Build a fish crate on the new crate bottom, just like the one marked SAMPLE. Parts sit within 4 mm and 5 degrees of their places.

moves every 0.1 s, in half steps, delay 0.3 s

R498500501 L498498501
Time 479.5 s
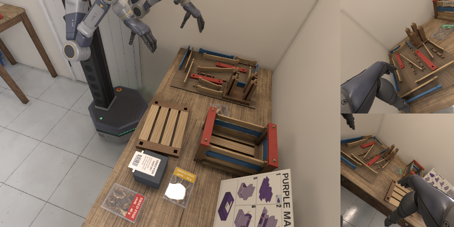C552 R475628453500600500597500474096t515488623i521606624m504606625r487607622l472604602e400634444 L540644531500600500403500525096t515512623i521394624m504394625r487393622l472396602e461638570

hold
Li501500500r500511501l500502501
Li502500500m501500500r500542494l502524507
Lm502500500r502564467l506554496
Li502500500r503553448l507562468
Lr502525453l504540454
Lr501504475
L499500503l501500485
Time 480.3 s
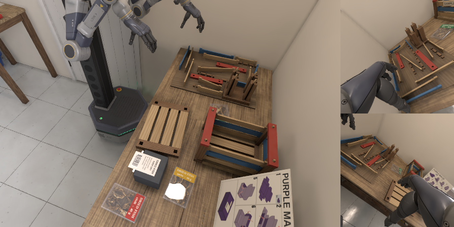C552 R475628453500600500597500474096t515488623i521606624m504606625r487607622l472604602e400634444 L540644531500600500403500525096t515512623i523394624m505394625r488448605l476435606e461638570

Lr500500498l501500497
Lr500500498l501500496 B502500497
Ll500499497 B506498489
Ll500500498 B512496478
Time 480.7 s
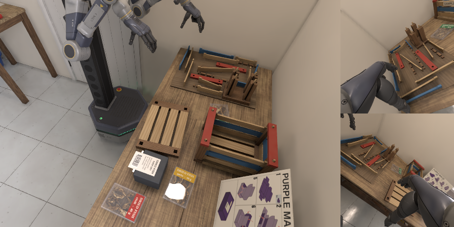C552 R475628453500600500597500474096t515488623i521606624m504606625r487607622l472604602e400634444 L540644531500600500403500525096t515512623i524395624m506394625r490460568l478461563e461638570

Ll500500499 B518495467
R501500497 B523493458
B528491449
B532490441
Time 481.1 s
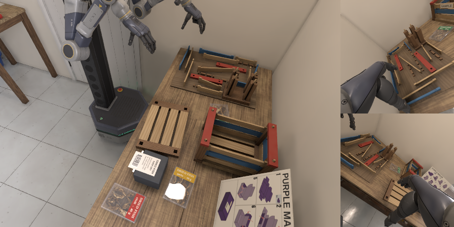C552 R474628449500600500595500470096t515488623i521606624m504606625r487607622l472604602e398634442 L542644523500600500405500530096t515512623i524395624m506394625r490460566l479461560e467638564

R497500499 B536489434
B538487429
B540486425
B542485422
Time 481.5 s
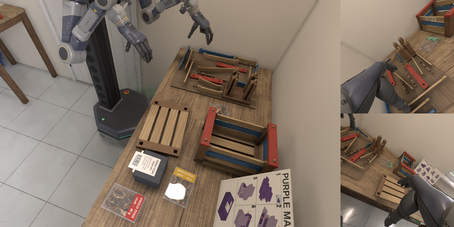C552 R470628431500600500589500455096t515488623i521606624m504606625r487607622l472604602e395634436 L551644492500600500411500545096t515512623i524395624m506394625r490460566l478461560e484638544

B542485422
B541486423
B540487426
B538488430
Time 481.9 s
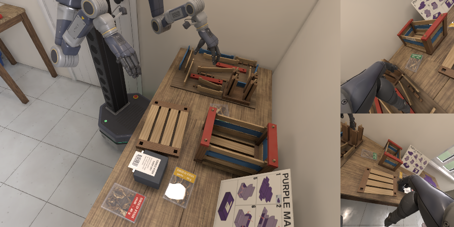C552 R460628407500600500576500435096t515488623i521606624m504606625r487607622l472604602e387634429 L552644448500600500424500565096t515512623i524395624m506394625r490460566l478461560e499638513

B535488435
B531490442
B526492451
B522493460
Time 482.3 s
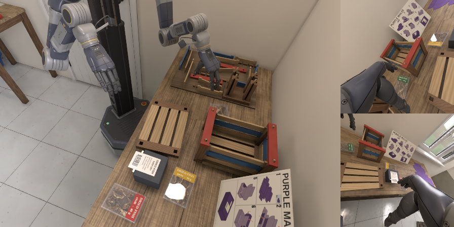C552 R445628386500600500560500420096t515488623i521606624m504606625r487607622l472604602e380634425 L545644406500600500440500580096t515512623i524395624m506394625r490460566l478461560e507638483

B517495469
B511497480
B504499491
hold
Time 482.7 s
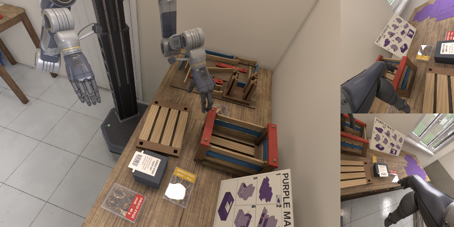C552 R433628375500600500548500412096t515488623i521606624m504606625r487607622l472604602e375634423 L534644381500600500452500588096t515512623i524395624m506394625r490460566l478461560e508638464

hold
hold
hold
hold
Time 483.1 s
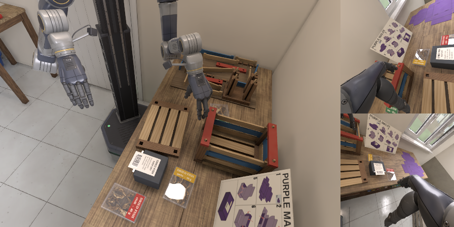C552 R431628374500600500546500411096t515488623i521606624m504606625r487607622l472604602e374634423 L532644377500600500454500589096t515512623i524395624m506394625r490460566l478461560e508638462

hold
hold
hold
hold
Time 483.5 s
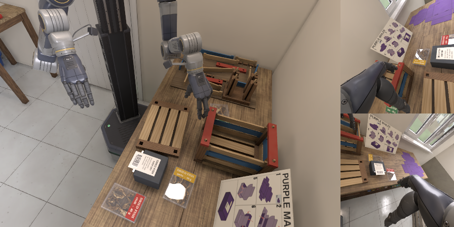C552 R431628374500600500546500411096t515488623i521606624m504606625r487607622l472604602e374634423 L532644377500600500454500589096t515512623i524395624m506394625r490460566l478461560e508638462

hold
L503498501
L506496500
L514492498498498501500
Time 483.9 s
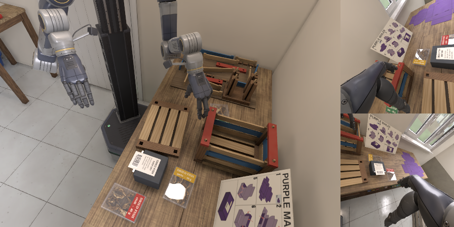C552 R431628374500600500546500411096t515488623i521606624m504606625r487607622l472604602e374634423 L532644377500600500454500589096t515512623i524395624m506394625r490460566l478461560e508638462

L523486499496494500500e517496495
L534482499495492498500e526494496
L543480500495492498500e532492494
L551478499496492500500e536488494
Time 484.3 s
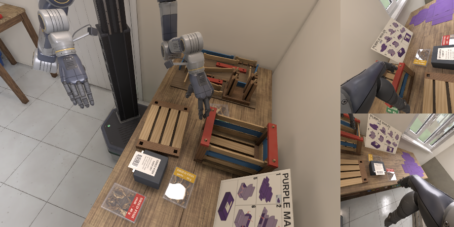C552 R431628374500600500546500411096t515488623i521606624m504606625r487607622l472604602e374634423 L535643376500600499453501588096t515512623i524395624m506394625r490460566l478461560e510637461

L562476503495490498500e543486495
L572472508494488496500e550484501
L579472514496486495500e554484506
L586472521496486495500e558480511
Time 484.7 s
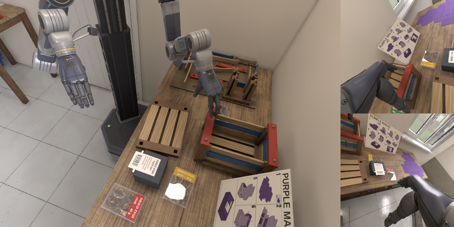C552 R431628374500600500546500411096t515488623i521606624m504606625r487607622l472604602e374634423 L545638375501600496447504585096t515512623i524395624m506394625r490460566l478461560e518635460

L593474532498484494500e562478520
L599476542500482494500e565476528
L603480551501480493500e566474536
L603482562503480492500e563472544
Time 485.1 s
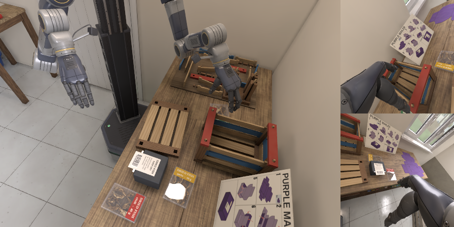C552 R431628374500600500546500411096t515488623i521606624m504606625r487607622l472604602e374634423 L563632379505600493439509579096t515512623i524395624m506394625r490460566l478461560e531631463

L603486575506480493500e560470553
L599492585509478494500e554470560
L595496596509476496500e548468567
L589500602509476496500e540468572
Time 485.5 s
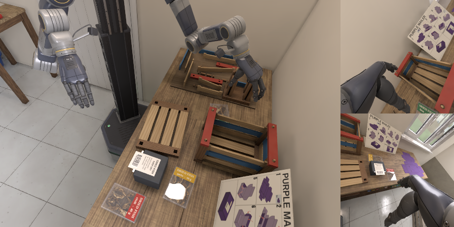C552 R431628374500600500546500411096t515488623i521606624m504606625r487607622l472604602e374634423 L586628390511599497428511569096t515512623i524395624m506394625r490460566l478461560e545625473

L582504607512476497500e532468573
L572508609513478499500e525470572
L562508611511478500500e518472571
L552508608511478500500e512472566
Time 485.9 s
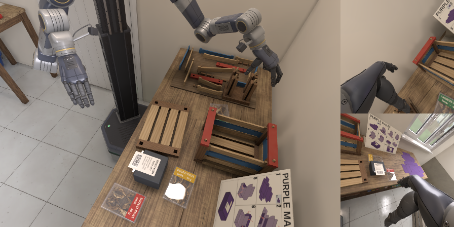C552 R432628374500600500546500411096t515488623i521606624m504606625r487607622l472604602e374634423 L607628412514599506417508556096t515512623i524395624m506394625r490460566l478461560e554618489

L541510602511480500500e507474560
L531510593509482501500e502478553
L524506581507484501500e500480543
L515504565507488501500e499482535
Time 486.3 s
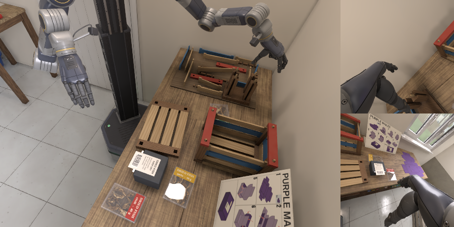C552 R432628374500600500546500411096t515488623i521606624m504606625r487607622l472604602e374634423 L621631436512598517409504542096t515512623i524395624m506394625r490460566l478461560e556612504

L511504549505492502500e500486526
L506504532503494501500e500492515
L500500515
L497498503502500499500
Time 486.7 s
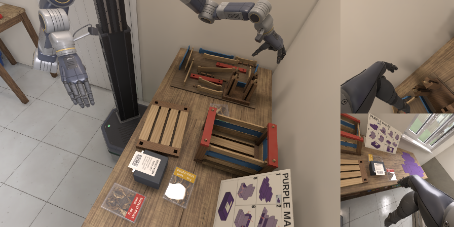C552 R432628374500600500546500411096t515488623i521606624m504606625r487607622l472604602e374634423 L626633453509597523405501532096t515512623i524395624m506394625r490460566l478461560e556609512

hold
hold
hold
hold
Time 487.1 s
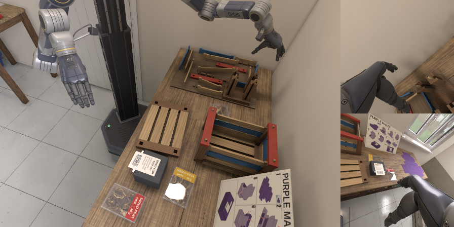C552 R432628374500600500546500411096t515488623i521606624m504606625r487607622l472604602e374634423 L626633456508597525405500530096t515512623i524395624m506394625r490460566l478461560e556608513

hold
L496496501
L494496502
hold
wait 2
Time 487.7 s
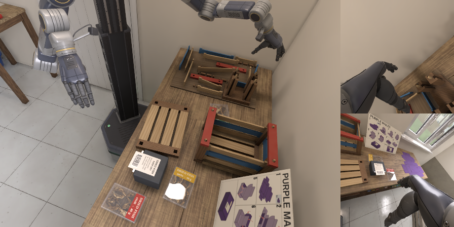C552 R432628374500600500546500411096t515488623i521606624m504606625r487607622l472604602e374634423 L626633456508597525405500530096t515512623i524395624m506394625r490460566l478461560e555608513

L498518501t500492501i500511501m500508500
L498542501t500488501i500515501m500512500
L498570501t500488501i500514500m500512500
L499586503t500488500i500511500m500512500e473532498
L497578503t500487500i500512500m500512500e476526499
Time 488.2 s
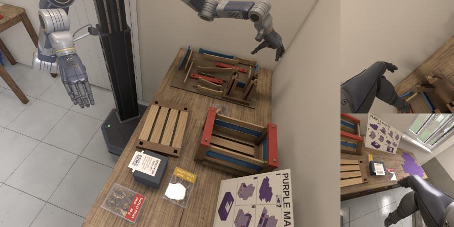C552 R432628374500600500546500411096t515488623i521606624m504606625r487607622l472604602e374634423 L626636456508597525405500530094t515508624i524401626m506398625r490460566l478461560e554611513

L496556501t500487500i500506500m500512500e481520497
L497528499t500495500i500505500m500505500
L498508501t500496500i500502500m500505500
Lt500498500i500503500m500502500
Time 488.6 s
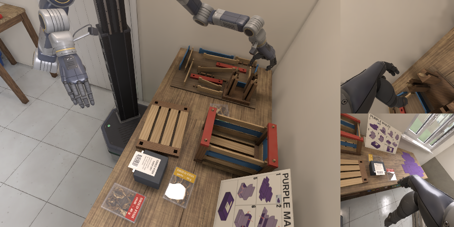C552 R432628374500600500546500411096t515488623i521606624m504606625r487607622l472604602e374634423 L626653456508597525405500530062t515492624i524417625m506414625r490460566l478461560e549616513

Lt501486499i499508500m500507499r500499498l501500498
Lt500497500i500502500m500502500r500499500l501500500
Lt500501500i500499500
Lr500500501l500500501
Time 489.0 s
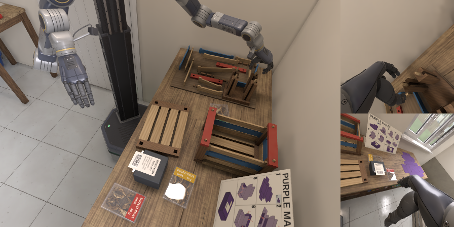C552 R432628374500600500546500411096t515488623i521606624m504606625r487607622l472604602e374634423 L626655456508597525405500530052t515487624i524421625m506419625r490460566l478461560e548617512

hold
L499500503
L500516506500498500500
L501534508
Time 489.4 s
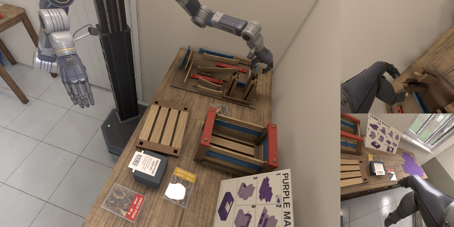C552 R432628374500600500546500411096t515488623i521606624m504606625r487607622l472604602e374634423 L626655456508597525405500530049t515485624i524421625m506421625r490459566l479461560e548617512

L500546506
L497550503
L496546501
L498538501t500495500i500504500m500504500e495508498
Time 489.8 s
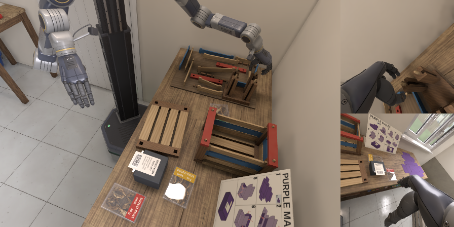C552 R432628374500600500546500411096t515488623i521606624m504606625r487607622l472604602e374634423 L627660457508597525404500529050t515486624i524421625m506421625r490460566l479461560e546619512

L498522501t500494500i500505500m500505500
Li500505500m500505500
L498500501t500496500i500505500m500505500
Lt500496500i500505500m500505500
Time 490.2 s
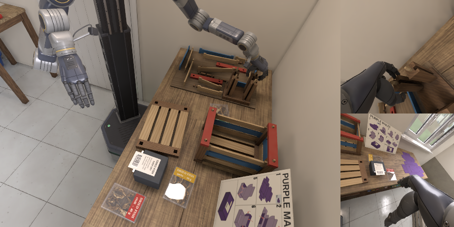C552 R432628374500600500546500411096t515488623i521606624m504606625r487607622l472604602e374634422 L626670457507597525404500530046t515484624i524423625m506423625r490460566l479461560e545621511

Lt500496500i500505500m500505500
Lt500496500i500505500m501505500
Lt500499500i500505500m501505500
Lt500495499i500502499m500502499
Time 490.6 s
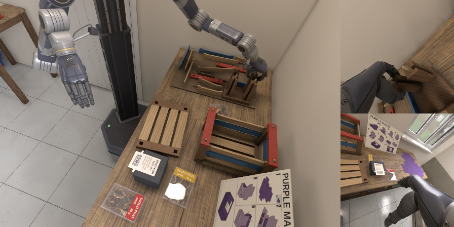C552 R432628374500600500546500411096t515488623i521606624m504606625r487607622l472604602e374634422 L627670457508597525404500529034t515478624i524429625m506429625r490460566l479461560e545621511

Lt501484496i499506498m499506497r500500498l500500498
Lt502473492i499510497m499510496r500500497
L498494501t503471491i498513497m499513495l501500497
L498468501i498514496m500514495r500500497
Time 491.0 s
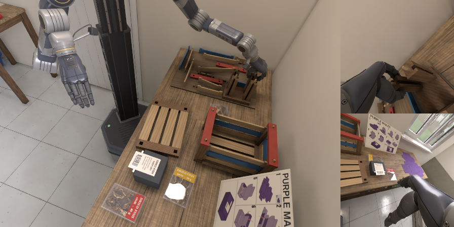C552 R432628374500600500546500411096t515488623i521606624m504606625r487607622l472604602e374634423 L627670457508597525404500529031t515478625i524432625m506432626r490460566l479461560e545621511

L498440501i498515496r500500497l501499497
L497422503t502473491
L497412503r500500497l500500498e523470510
L498410501l500500498e530464510
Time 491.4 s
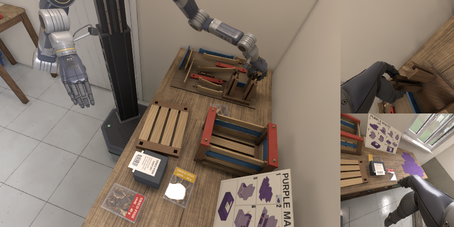C552 R432628374500600500546500411096t515488623i521606624m504606625r487607622l472604602e374634422 L627666457508597525404500530029t516475624i523432625m506432625r490460562l479461557e546620512

L498410501r500499497l500500498e530466505
L495410498500502500500e529466501
L491408493500506500500r500499498l500499498e527464502
L474412478500518500500e523466504
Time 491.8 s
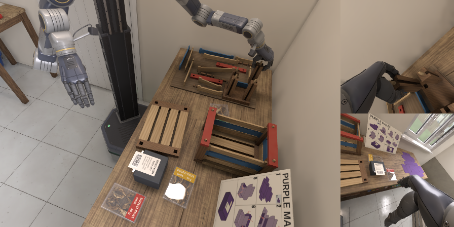C552 R432628374500600500546500411096t515488623i521606624m504606625r487607622l472604602e374634423 L626648457508597525404500529028t515475624i524432625m507432625r490460559l479460554e551614514

L455420462500534500500r499499498e517472506
L433442445500552500500e507486508
L415466429501564502500e500498504
L407482419500572500500e497502499
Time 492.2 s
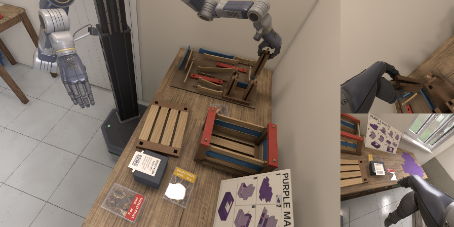C552 R432628374500600500546500411096t515488623i521606624m504606625r487607622l472604602e374634423 L623629453511597524408501539028t515475624i524432625m507432625r490459557l478459552e556607515

L405490415500576500500e500504496
L404496416501576502500e506502487
L404494416499576503500e510498481
L405494415498578501500e515496472
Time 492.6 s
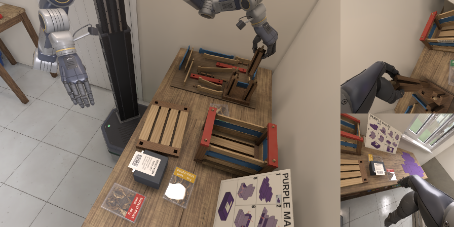C552 R432628374500600500546500411096t515488623i521606624m504606625r487607622l472604602e374634423 L605622437521596517438500578028t515475624i524432625m507432625r490458556l478459551e556607515

L405494415498578501500e521492461
L405494415498576501500e525488451
L405494415499576503500e527486439
L405494415499576503500e527484427
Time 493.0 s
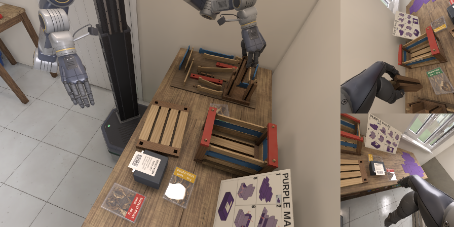C552 R432628374500600500546500411096t515488623i521606624m504606625r487607622l472604602e374634423 L585621418527596503491500600028t515475624i524432625m507432625r490458556l478459551e559605509

L408494416498576501500e524480415
L408494416498576501500e519478404
L408492416500576500500e512474392
L407492414500576500500e504470382
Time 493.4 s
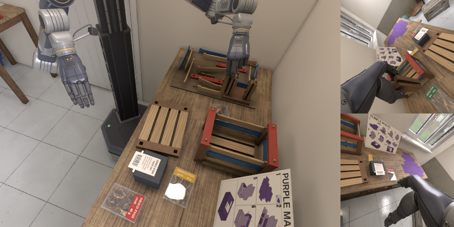C552 R432628374500600500546500411096t515488623i521606624m504606625r487607622l472604602e374634423 L564620399523597488547500588028t515475624i524432625m507432625r490458556l478459551e565601494

L407494414498576501500e490468374
L410494416498576501500e475464368
L411494417498574501500e460458363
L414508420498570501500e442462366
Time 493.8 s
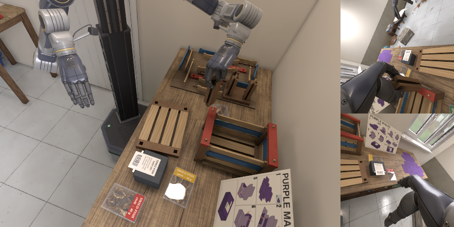C552 R432628374500600500546500411096t515488623i521606624m504606625r487607622l472604602e374634423 L544618380513597478588499547028t515475624i524432625m507432625r490458556l478459551e566595468

L422524430497564499500e431466381
L450540456499542498500
L478548483500518500500
L496532500
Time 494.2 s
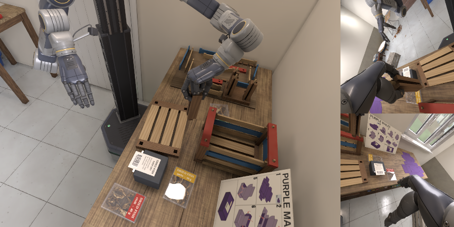C552 R431628374500600500546500411096t515488623i521606624m504606625r487607622l472604602e374634423 L524620361498597474600501494028t515475624i524432625m507432625r490458556l478459551e554586440

hold
L501498504497500499500
hold
hold
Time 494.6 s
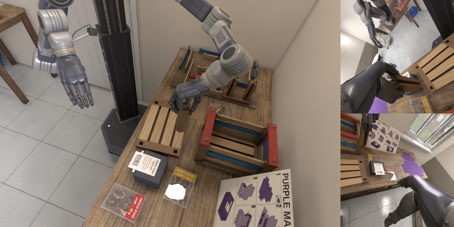C552 R431628374500600500546500411096t515488623i521606624m504606625r487607622l472604602e374634423 L519627357494597475598500480028t515475624i524432625m507432625r490458556l478459551e550588436

hold
hold
L501500504
L502500506
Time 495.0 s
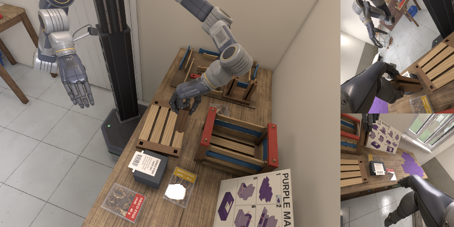C552 R431628374500600500546500411096t515488623i521606624m504606625r487607622l472604602e374634423 L519627357495596474598500480028t515475624i524432625m507432625r490458556l478459551e550588436

hold
hold
hold
R499502503 L499500503
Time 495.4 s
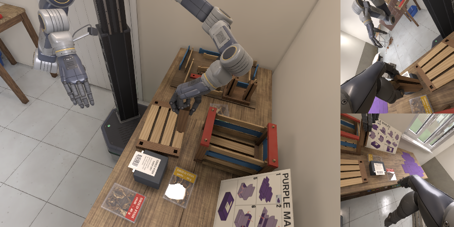C552 R431628374500600500546500411096t515488623i521606624m504606625r487607622l472604602e374634423 L520628357495596474598500480028t515475624i524432625m507432625r490458556l478459551e550588436

R499512503e499512496 L501512502e498510494
R499528503e497528493 L501526502e498526494
R501542502e499540498 L499538503e499538496
R501550502e506546515 L499548503e497544497
R499548503e507546517 L500548504e497544497
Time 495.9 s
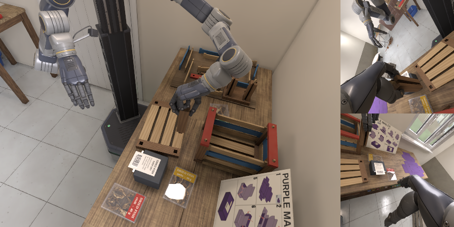C552 R431631374500600500546500411096t515488623i521606624m504606625r487607622l472604602e374637423 L520631357495596474598500480028t515475624i524432625m507432625r490458556l478459551e550591436

R499542503e502542506 L500540504500500500500e497540497
R499538503e499540498 L499536503e499536496
R499538503e499538496 L499536503e499536496
R499536503e498538494 L499534503t503472491i499514496m499514495r500499500l500499499e499536496
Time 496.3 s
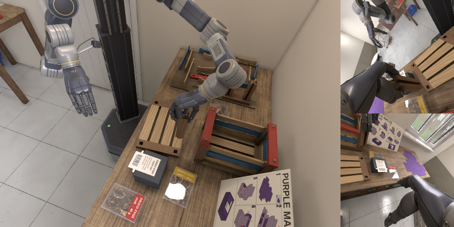C552 R431642374500600500546500411096t515488623i521606624m504606625r487607622l472604602e375647426 L520642357495596474598500480028t515475624i524432625m507432625r490458556l478459551e550601436

R499536503e499538496 L501536502e497538497
R499536503e500538496 L501536502e497536497
R499538503e499538496 L499536503e499536496
R500534504e496536489 L499532503e499536496
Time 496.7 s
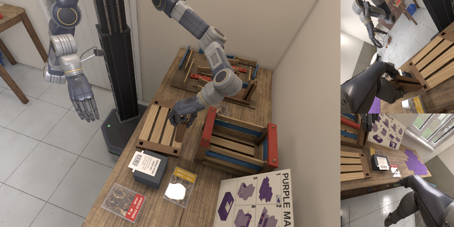C552 R431650374500600500546500411096t515488623i521606624m504606625r487607622l472604602e375656426 L520650357495596474598500480028t516475624i524432625m506432625r490458556l478458551e550609436

R499524503e492528475 L499522503e499530496
hold
hold
L500498504
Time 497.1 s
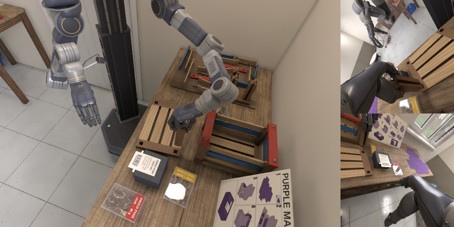C552 R431657374500600500546500411096t515488623i521606624m504606625r487607622l472604602e374663423 L520657357495596474598500480028t516475624i525432625m506432625r490457556l478458551e550617436

hold
hold
L493504492500502500500
L485508484500504500500
